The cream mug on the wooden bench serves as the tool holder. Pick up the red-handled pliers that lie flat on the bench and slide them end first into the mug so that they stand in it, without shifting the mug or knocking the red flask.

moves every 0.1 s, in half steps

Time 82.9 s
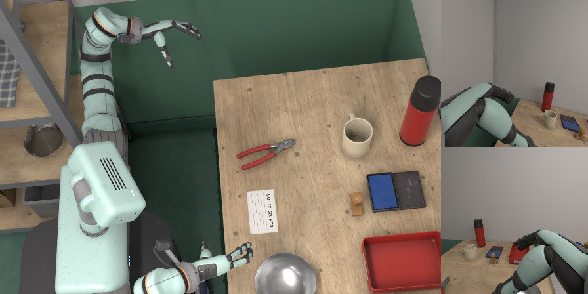C562 R473852366522565573598486483081t513490603i518589604m503590605e414839269 L449841490562561450429516431081t513510603i518411604m503411605e378883522

R498498499 L499496497t500499500
L507502492504502499500t500495501i500505501m500505500
L519510481509506499500t500496501
L525516474516512497500t500493501i500505501m500505500
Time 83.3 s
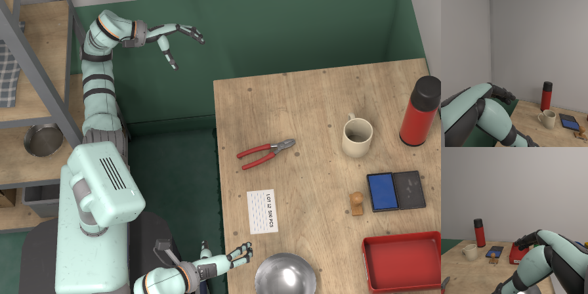C562 R473852366522565573598486483081t513490603i518589604m503590605e414839269 L452843488561563451427520435079t513506604i518416605m503415605e379883522

L527520473523518495500i500505500m500505500
R497496497 L525526474527520496500t500498500i500501500m500501500
L525530474529522495500t500489501i500507501m500504500
L526532472531522495500t500499500i500501500m500502500
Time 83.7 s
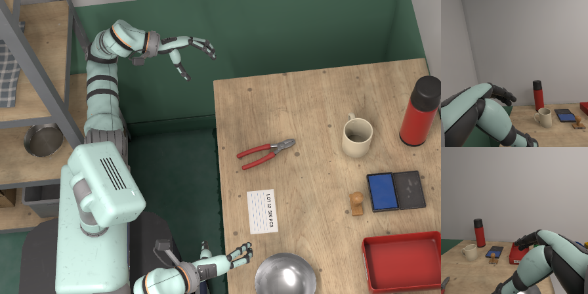C562 R473852366522565573598486483081t513490603i518589604m503590605e414839269 L458850482556570456419535453066t513498605i518421606m503419605e382886523

L523534474531522495500t500491501i500506501m500504500
L523534474529522495500t500504499i500498499m500501500
L523536474529522495500
L520538475531522495500
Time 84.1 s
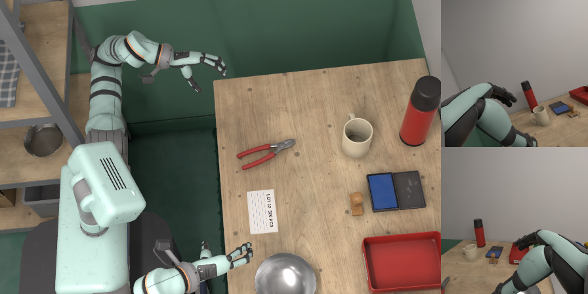C562 R473852366522565573598486483081t513490603i518589604m503590605e414839269 L464859477552578465415547477067t513500605i518421605m503420605e385890523

L518538476531524495500
L520538477529524495500
L520538477529522495500
L517538478531522495500
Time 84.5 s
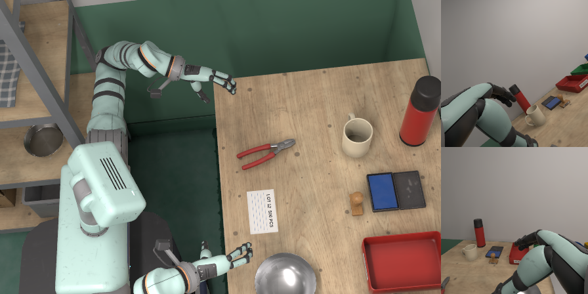C562 R473852366522565573598486483081t513490603i518589604m503590605e414839269 L469868472550583475415553504069t513501604i518420605m503420605e388894523

L517540478531522495500e517522499
L517542478529522495500
L517542480529522495500
L516540482529522495500
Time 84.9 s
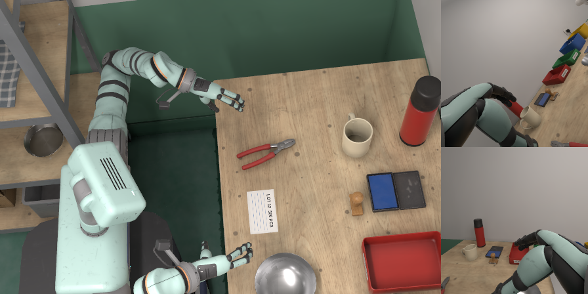C562 R473852366522565573598486483081t513490603i518589604m503590605e414839269 L473877468550585485420552528069t513501604i518420605m503420605e391898522

L516540482531522495500
L516544482531522495500
L516544482529522495500
L516544484531522495500
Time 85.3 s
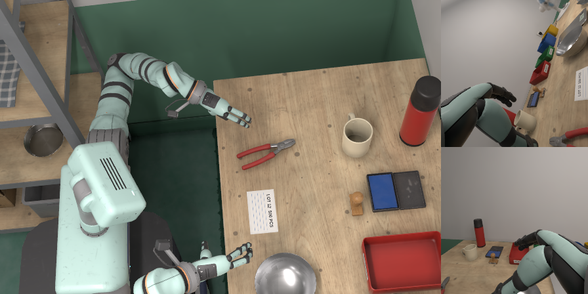C562 R473852366522565573598486483081t513490603i518589604m503590605e414839269 L478889464552585497430545556069t513501604i518420605m503420605e394901521

L515544486531522495500e516514497
L513544485529522495500e516518495
L512544487528522496500e516514495
L514544488530522497500
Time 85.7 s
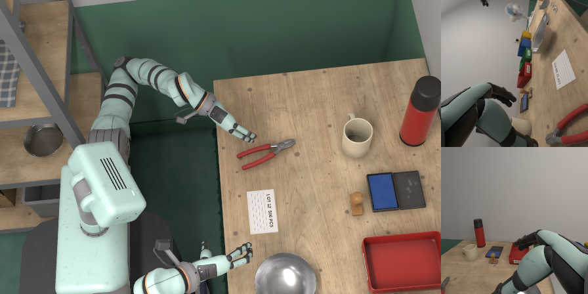C562 R473852366522565573598486483081t513490603i518589604m503590605e414839269 L482900462556582508443531576069t513501604i518420605m503420605e397905521

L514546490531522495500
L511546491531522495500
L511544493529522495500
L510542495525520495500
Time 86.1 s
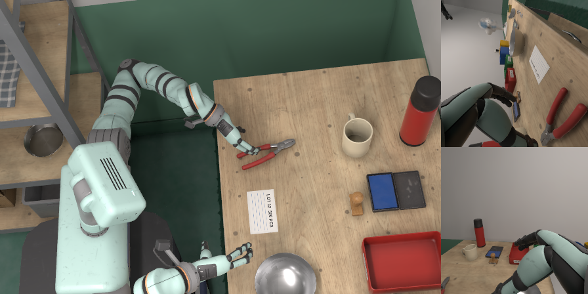C562 R473852366522565573598486483081t513490603i518589604m503590605e414839269 L485909461561578516457516589069t513501604i518420605m503420605e400907520

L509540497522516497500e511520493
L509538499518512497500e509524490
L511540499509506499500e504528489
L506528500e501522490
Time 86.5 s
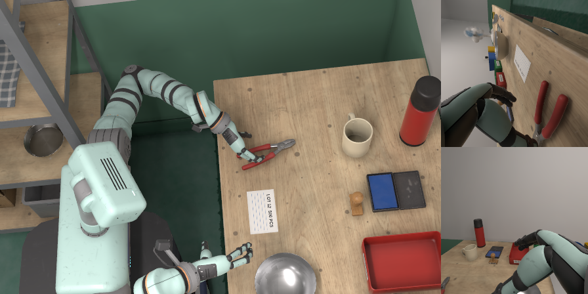C562 R473852366522565573598486483081t513490603i518589604m503590605e414839269 L488920460564574520465505594069t513501604i518420605m503420605e401913518

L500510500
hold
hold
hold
